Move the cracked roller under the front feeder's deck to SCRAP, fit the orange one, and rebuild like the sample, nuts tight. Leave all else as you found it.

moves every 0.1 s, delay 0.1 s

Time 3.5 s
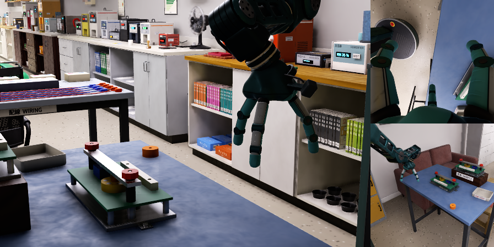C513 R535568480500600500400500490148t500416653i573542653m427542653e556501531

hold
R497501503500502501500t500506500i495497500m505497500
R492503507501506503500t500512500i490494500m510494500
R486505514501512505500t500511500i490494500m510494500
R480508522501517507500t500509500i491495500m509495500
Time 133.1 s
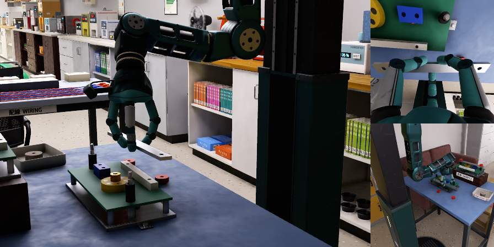C513 R467573512500600501497499600029t500479651i518510651m476514653e525523554

R485486453500504500500
R485489453500504500500
R487494458499503500500
R489497465499502500500
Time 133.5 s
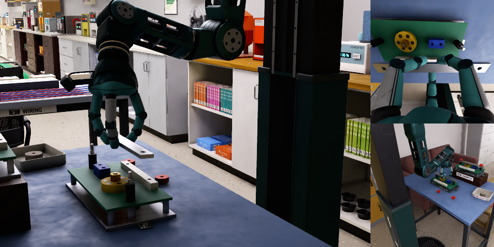C513 R461568493500600501503499600029t500479651i518510651m476514653e513522546

R494502479
R497505491500501500500
R499505498
R500502500
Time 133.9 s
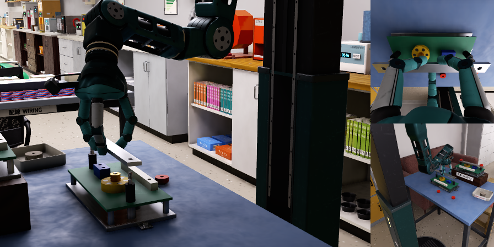C513 R459569485501600501504499600029t500479651i518510651m476514653e510522543

hold
hold
R500504500499500501500
R499508500
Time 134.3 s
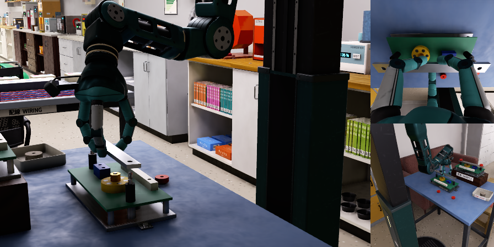C513 R459569485501600501505499600029t500479651i518510651m476514653e511522543

R500509501
R500507501
R500506500
R500505500
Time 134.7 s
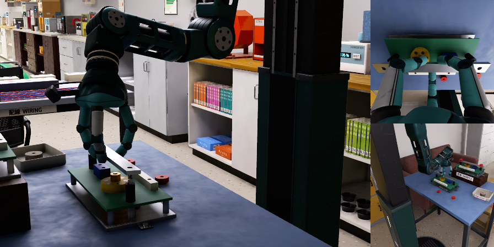C513 R459573485500600500505500600029t500479651i518510650m476514653e511522544

R500503500
R500501500
hold
hold
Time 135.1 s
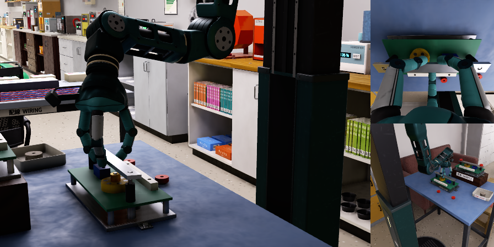C513 R459574485500600500505500600029t500479651i518510650m476514653e511522544

R500504500
R500508500
R500509500
R500507500500499500500t500504498i493496497m512493495
Rt500501500i498499499m504498499
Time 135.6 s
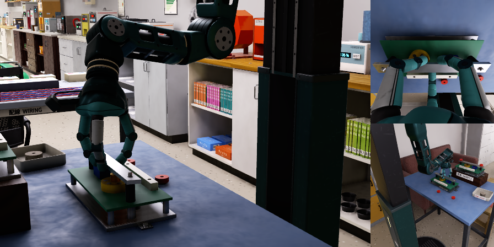C513 R458577485500600500505500600029t500479651i518510650m476514653e511522544

Rt500499500i501500500m499500500
Rt500499500i501501500
Rt500498500i502501500m499501500
Rt500497500i502501500m499501500
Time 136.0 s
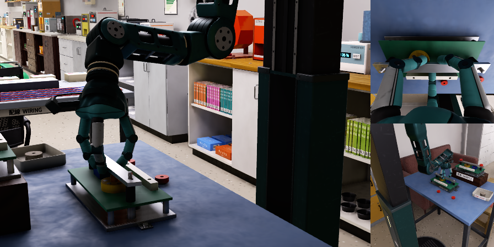C513 R458577485500600500504500600032t500478651i519511651m474515653e511522544

Rt500493500i506504500m496502499
Rt500490501i509505501m494503499
Rt500491501i509505501m496502499
Rt500494501i506503501m499501500
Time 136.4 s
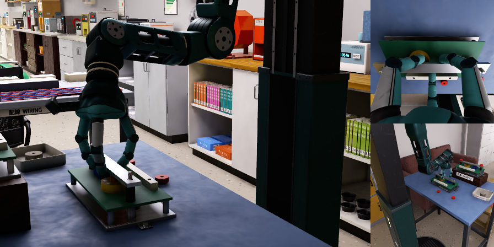C513 R458577485500600500504500600043t500471651i524514651m471517652e511522544

Rt500497501i503502501
hold
hold
R500489500
R502479502500499500500t500503500i498499500m502499500
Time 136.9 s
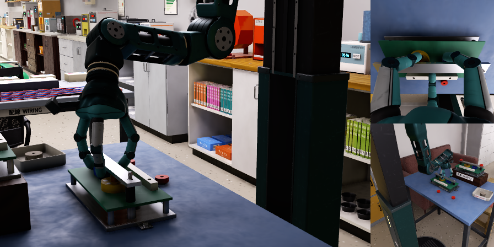C513 R458577485500600500504500600053t500465652i530517652m470518652e511522544

R508478509500497500500t500505500i496498500m504498500
R517486519500494500500m504498500
R527497530500491500500t500503499i496498499m504498499
R535507538500489500500t500501500i499499500m501499500
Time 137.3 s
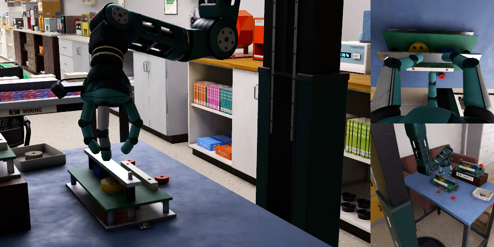C513 R463570490499600499498501600045t500470652i527515652m473516652e517523549

R537516541500489500500t500503499i497498499m503498499
R536521540500489500500t500506499i493496498m508496498
R533526536501489499500t500499501i500500501m500500501
R528527530501490499500t500497501m498501501
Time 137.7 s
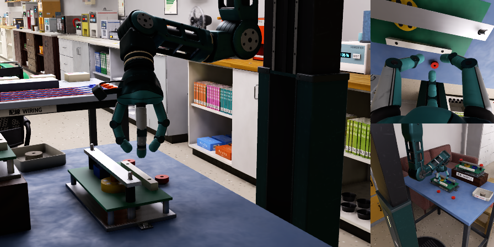C513 R478576507499600499482501598034t500474651i522513651m478513651e533523559

R517523519500493500500
R507517509500496500500i502501500
R502510502
hold
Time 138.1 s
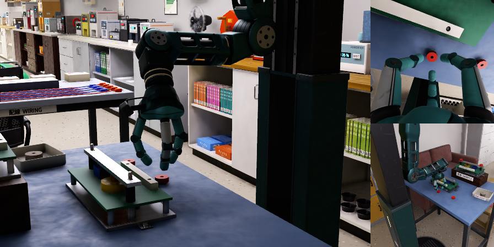C513 R484584514500600499474501597042t500470653i525514653m475515652e538522561

hold
hold
R500508500
R500517501501500500500t500503500i498499500m502499500
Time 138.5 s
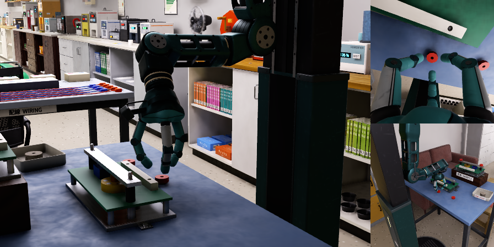C513 R484585513500600499474501596042t500470653i526515652m475515652e538522561

R500519501t500509500i493496500m507496500
R499515500t500512500i490494500m510494500
R499508500t500503500i498499500m502499500
R500503500t500505498i494497498m506496498
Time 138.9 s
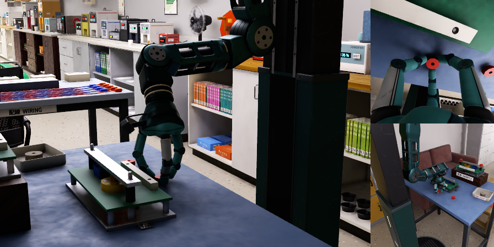C513 R484592514500600500474500596026t500479653i519511653m481511653e537522560

Rt500508496i490494495m510494495
Rt500511495i486492493m514492493
hold
hold
R499487498500497500500
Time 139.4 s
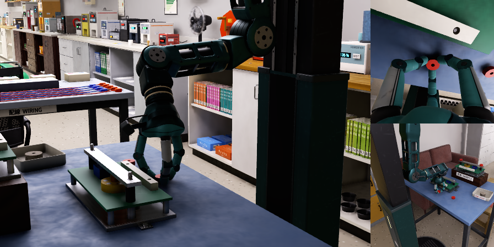C513 R484593514500600500474500596023t500481651i518510651m482510652e537522560

R499475493500494500500
R496465480500489500500
R493463468500485499500
R490466457500483499500
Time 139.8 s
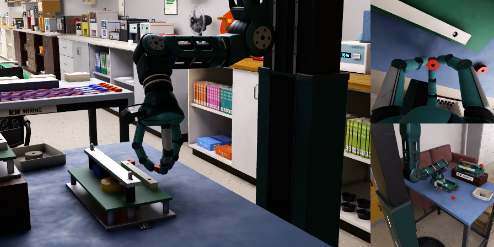C513 R483582508499600500463500593023t500481651i518510651m482510652e531523558

R489472452500483499500
R489477448500482500500
R489480448500482500500
R489484446500482500500
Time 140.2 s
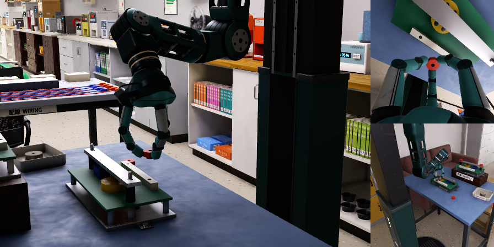C513 R479571489500600501441499581023t500481651i518510651m482510652e515523545

R489486446500483499500
R490491450500484499500
R491494456499486500500
R494501472499491500500
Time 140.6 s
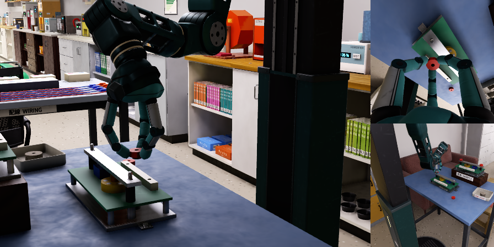C513 R475566468500600501424499565023t500481651i518510651m482510652e502516527

R497505487499496500500
R499505497
hold
hold
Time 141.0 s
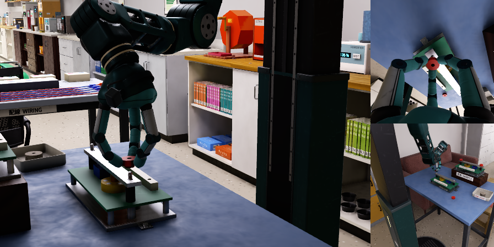C513 R473568462500600501420500560023t500481651i518510651m482510652e500515524

R500502500
R500505499500499500500
R500507499
R500507500
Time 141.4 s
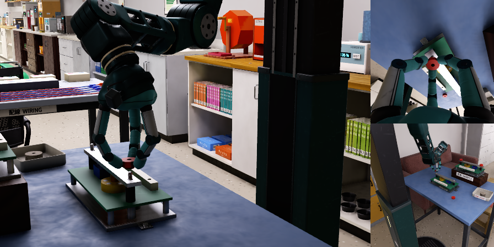C513 R473569462500600500420500560023t500481651i518510651m482510652e500515524

R500507500
R500507501
R500505500
hold
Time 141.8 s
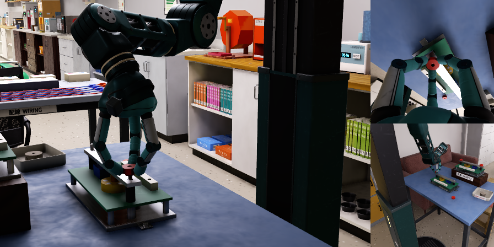C513 R473571462500600500420500559023t500481651i518510651m482510652e500515524

hold
R499500500t500506498i491495496m510495496
R498500501t500502499i497498499m503498499
R497500502t500499500i501500500m499500500
R494500504i501501500m499501500
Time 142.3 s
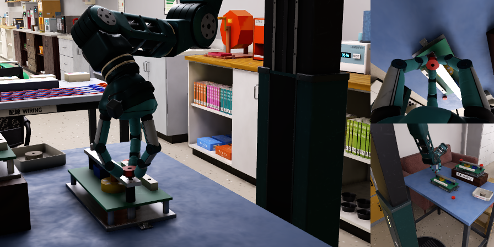C513 R473572462500600500419500559025t500479652i518510652m482510652e500515524

R490500508t500499500i502501500m498501500
R485500510t500500499i502501500m498501500
R480501505t500499498i505503500m495503500
R476502499t500497497i510506500m490506500
